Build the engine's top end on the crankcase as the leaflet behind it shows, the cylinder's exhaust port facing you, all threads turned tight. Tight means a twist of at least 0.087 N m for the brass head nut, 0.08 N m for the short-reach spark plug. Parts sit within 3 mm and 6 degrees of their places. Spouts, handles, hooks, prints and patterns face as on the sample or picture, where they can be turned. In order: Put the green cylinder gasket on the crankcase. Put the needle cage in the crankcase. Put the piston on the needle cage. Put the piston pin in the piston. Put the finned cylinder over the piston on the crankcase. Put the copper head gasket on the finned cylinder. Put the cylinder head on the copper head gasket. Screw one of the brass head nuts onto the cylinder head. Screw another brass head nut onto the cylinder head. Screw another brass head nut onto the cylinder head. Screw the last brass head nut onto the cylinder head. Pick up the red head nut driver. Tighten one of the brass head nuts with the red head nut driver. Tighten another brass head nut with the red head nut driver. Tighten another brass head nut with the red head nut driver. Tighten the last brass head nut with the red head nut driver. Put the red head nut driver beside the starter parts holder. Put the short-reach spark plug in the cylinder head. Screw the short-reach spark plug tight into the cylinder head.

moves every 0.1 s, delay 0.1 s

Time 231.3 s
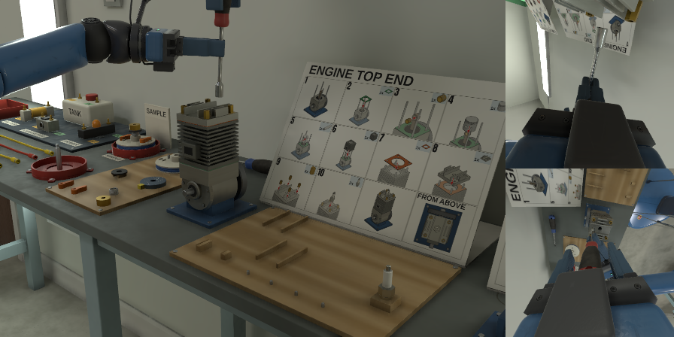C519 R485512508500600502463502407065e469471432 L485529508600506503497500600006e384528438

R495500508499498500500 L494500507501496503500
R497499503499500500500 L497499503
hold
R500500500
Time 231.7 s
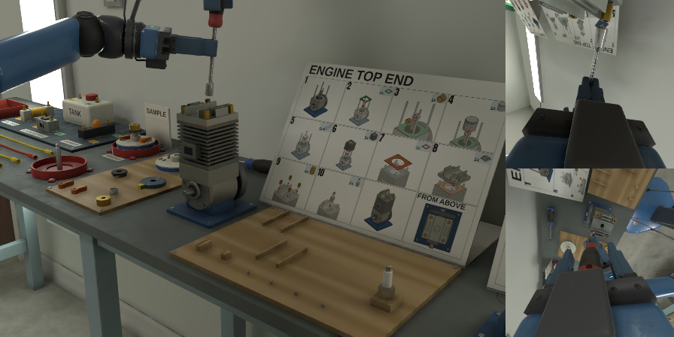C519 R482513514500600500475500403065e468460435 L481530514599512511489499599006e383529438

hold
hold
R500505501500477500500 L501502500499502500500
R500509501500453500500 L502505500498504500500
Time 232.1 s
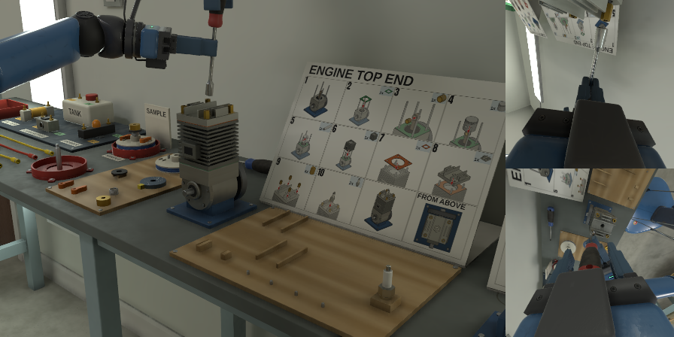C519 R482513514500600500475500403065e468460435 L481530514599512511489499599006e383529438

R500507501500446500500 L501505500499504500500
R500503500500446500500 L500503500
R500501500500445500500 L499501501
R499501499500445500500
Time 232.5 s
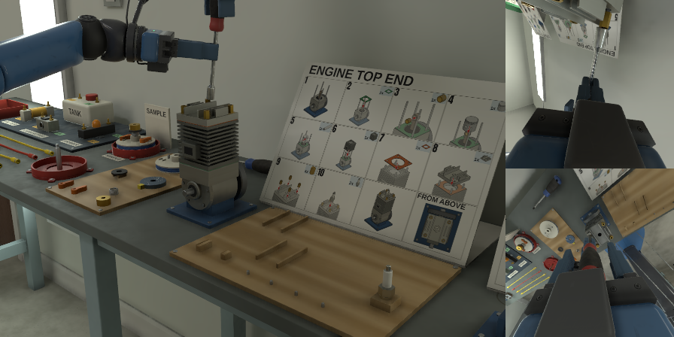C519 R482516514500600500539500408065e468458435 L481532514599512506494501600006e384528441

R499500499500445500500 L499501499
R498500499500445500500 L499501498
R499499500500446500500 L498501499
R499500500499446500500 L498501500
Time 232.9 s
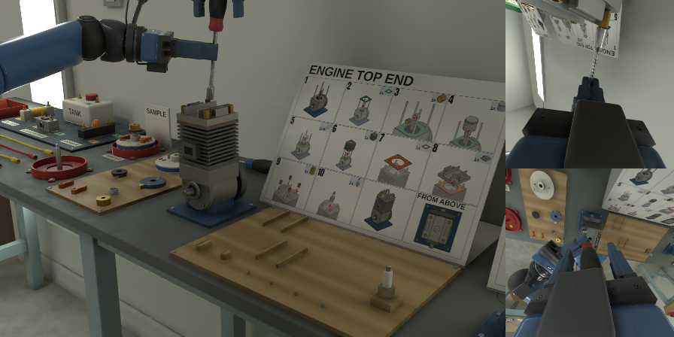C519 R482516514500600500598500478065e468460435 L481532514599512506494500600006e384528440

R499500500499445500500 L498501499
R498499500500445500500 L499501498
R498500499500445500500 L498501499
R499501500500445500500 L498501501
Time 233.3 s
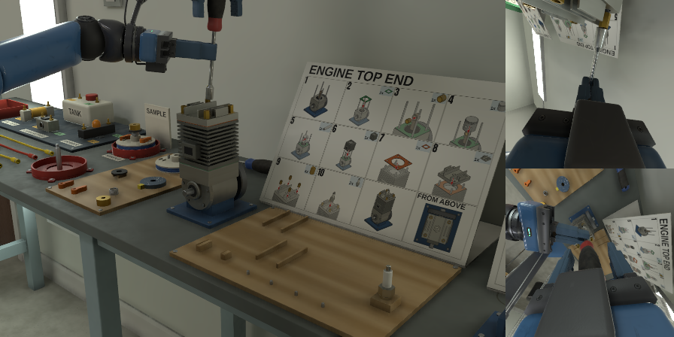C519 R481516514500600500582500558065e468458435 L481532514599512506494501600006e383528440

R499500500500445500500 L498501500
R499499500500445500500 L499501498
R499500500500446500500 L499501499
R498500500500446500500 L498501501
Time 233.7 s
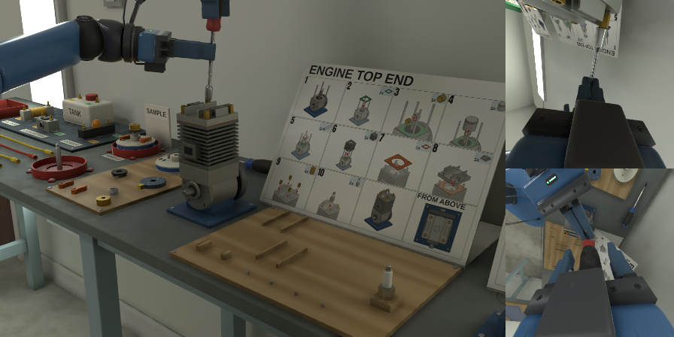C519 R481516514500600500511500599065e467460435 L480532514599512506494500600006e383528440

R497500500500445500500
R497499500500445500500 L498501499
R496499499500445500500 L497501499500500498500
R494499499500449500500 L495500499500500496500
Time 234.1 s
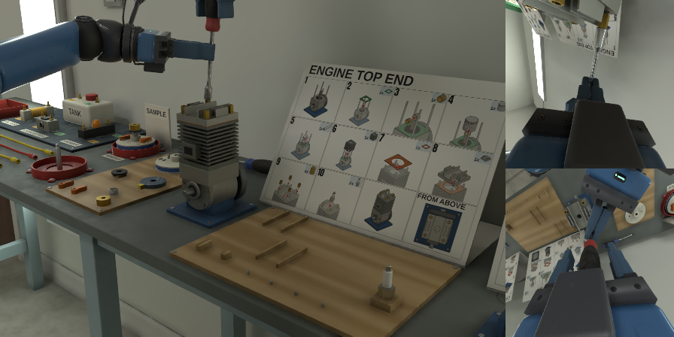C519 R480516514500600500434500575065e467461435 L480532514599511506494501600006e383528440

R492500499500467500500 L495500499500500495500
R493500499500487500500 L496501499500500495500
R494501499 L497502499500500496500
R495501499 L499501499500500496500
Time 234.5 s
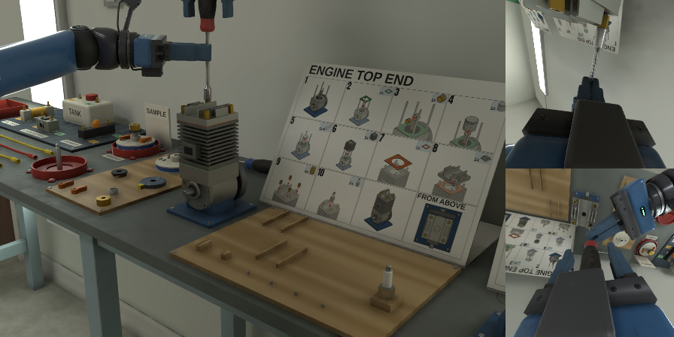C519 R477516514500600500406500534065e465464435 L478532514600505506493500600006e382529439

hold
L500499500
R500499500
hold
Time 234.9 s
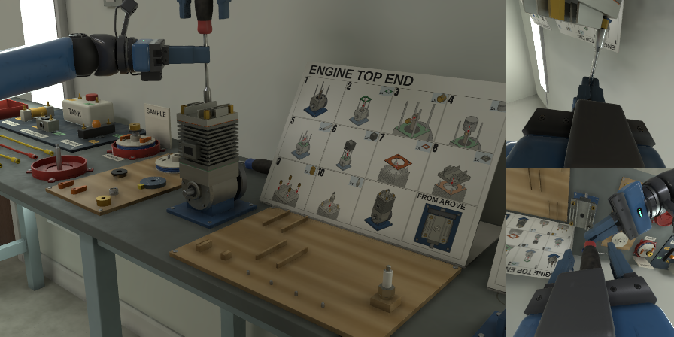C519 R476517513500600500406500533065e465465434 L477533514600500507493500600006e382529439

hold
R500502499 L501501499
R500505499 L501503499
R500506500 L501504499
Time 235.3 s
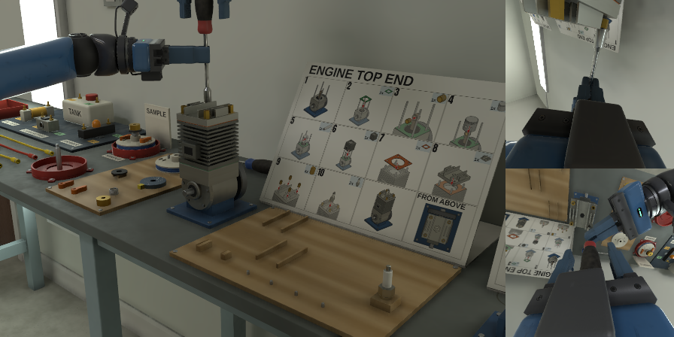C519 R476517513500600500406500533065e465465434 L477533514600501507493500600006e382529439

R500506500500500500460 L500503499500500500510
R500503499500500500460 L500502499
R500501499500500500460
hold
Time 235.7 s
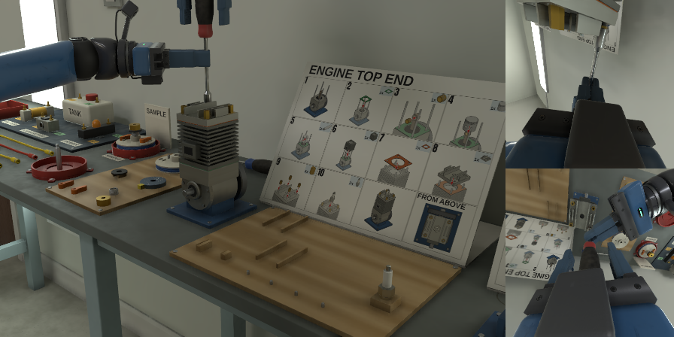C519 R476519513500600500406500533065e465465434 L478535513600501507493500600010e382529439

L500499500
R500499500500500500460
R500499500500500500462
hold
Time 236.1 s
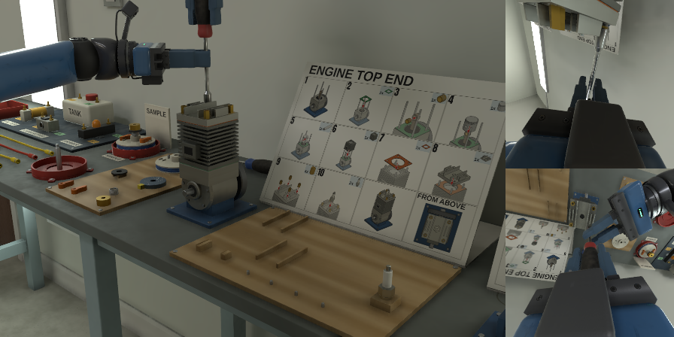C519 R476519513500600500406500533031e465465434 L478534513600500507493500600016e382529439

R500500500500504500500
R500500500500523500500 L500502499
R500500500501544500500 L500503500
R500500500501554500500 L500502500
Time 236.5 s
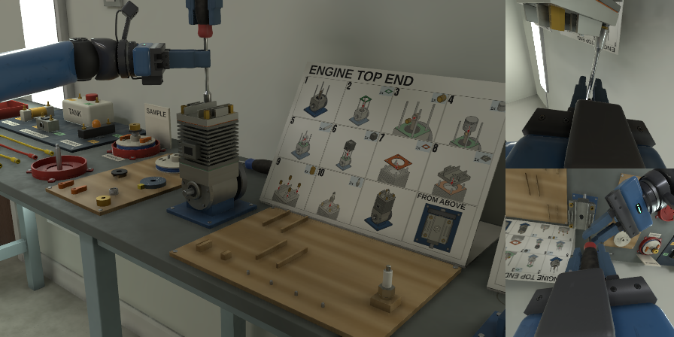C519 R476519513500600500412500547031e465465434 L478535513600500507493500600016e382529439

R500500500500555500500
R500500500500555500500
R500500500500555500500
R500500499500555500500
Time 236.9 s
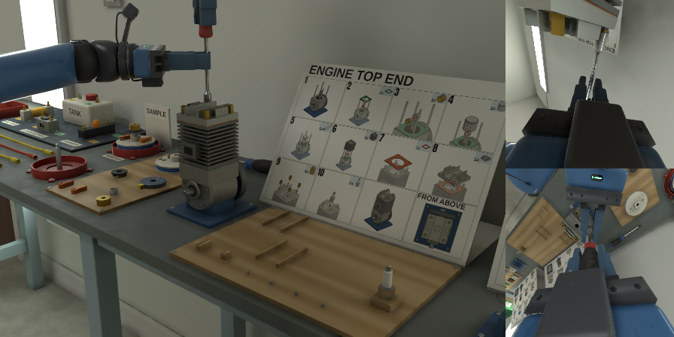C519 R476519514500600500475500597031e465465434 L478535513600500507493500600016e382529439

R500500499500555500500
R500500499500555500500
R500500499500555500500
R499500499499556500500
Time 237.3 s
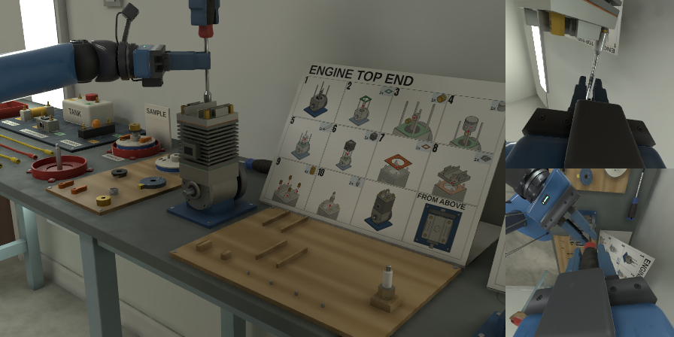C519 R476519514500600500547500588031e465466434 L478535513600500507493500600016e382529439

R499500499499556500500
R500500499500555500500
R500500499500555501500
R500500499500555501500
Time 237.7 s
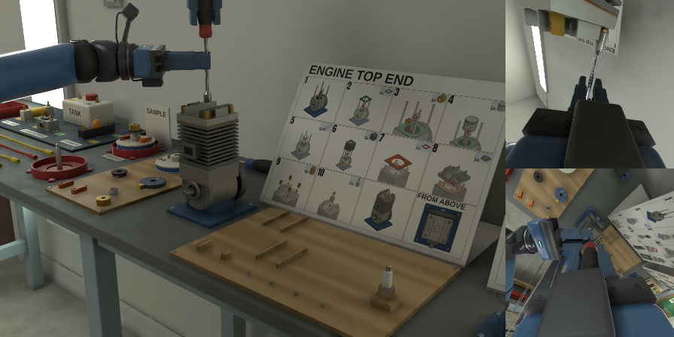C519 R476519514501600500599499513031e464465434 L478535513600500507493500600016e382529439

R499500499500555501500
R499500499500555501500
R499500499500555501500
R499500500500555501500
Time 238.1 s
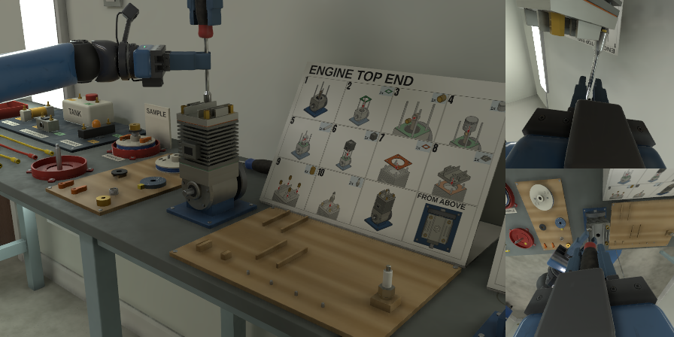C519 R476520513500600500576500435031e465465434 L478535513600500507493500600016e382529439

R499500500500555501500
R499500500500556501500
R499500500500556501500
R499500500500555501500
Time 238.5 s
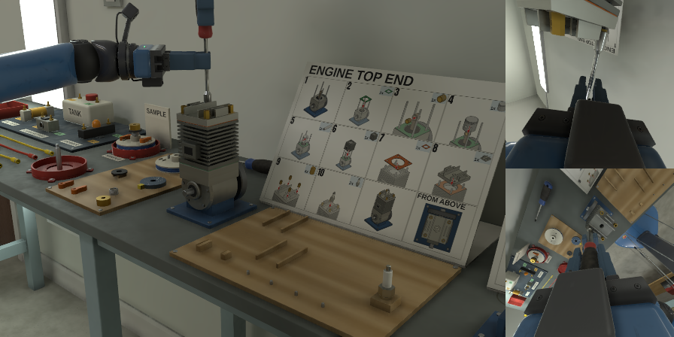C519 R476520513500600500502500400031e465465434 L478535513600500507493500600016e382529439

R499500500500555501500
R499500500500555501500
R499500500500555500500
R499500500501555500500
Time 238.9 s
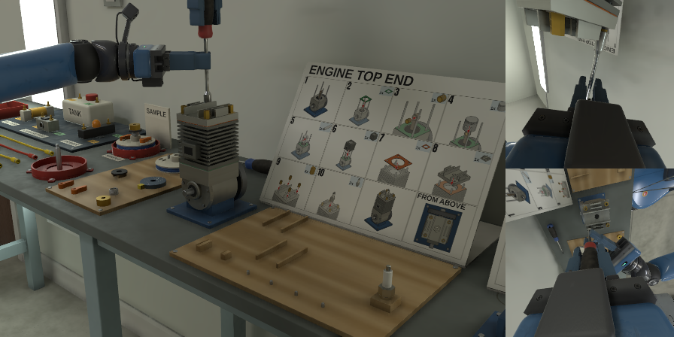C519 R476520513500600500426500432031e465465434 L478535513600500507493500600016e382529439

R499500500501551500518
R500500500500532501500
R500500500500511501500 L500500500
hold
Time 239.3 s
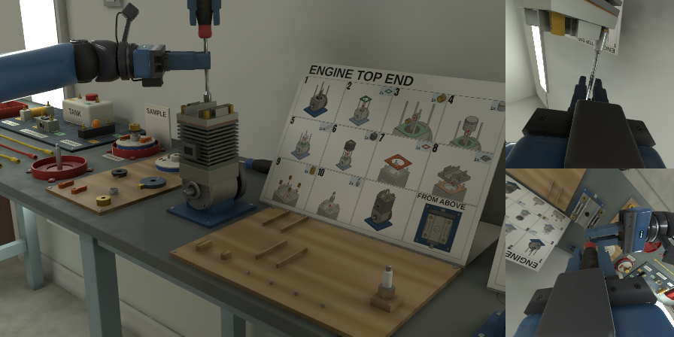C519 R476520513500600500400500492031e465465434 L478535513600500507493500600016e382529439

hold
hold
R500499500500496500500
R500499500500477500500
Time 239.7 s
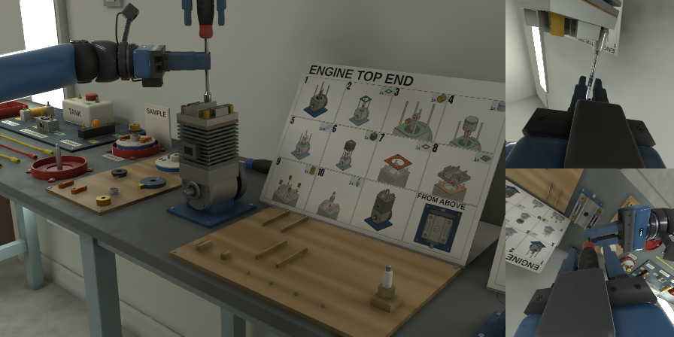C519 R476520513500600500400500496049e465465434 L478536513600500507493500600016e382529439

R500500500500456500500
R500500500500447500500
R500499500501446500500
R500499499501445500500
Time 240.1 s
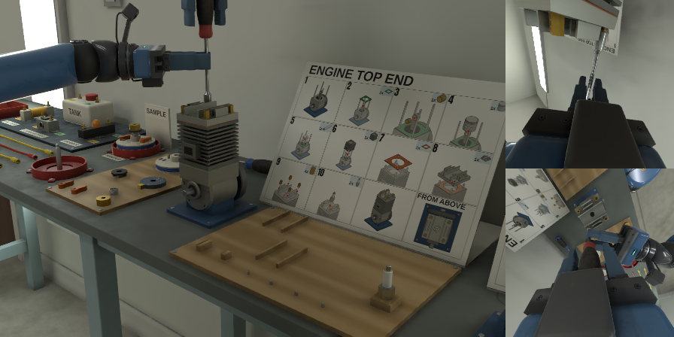C519 R476520513500600500417500444049e465464434 L478536513600500507493500600016e382529439

R500500499500445500500
R500500499499445500500
R500500500500445500500
R500500500500446500500
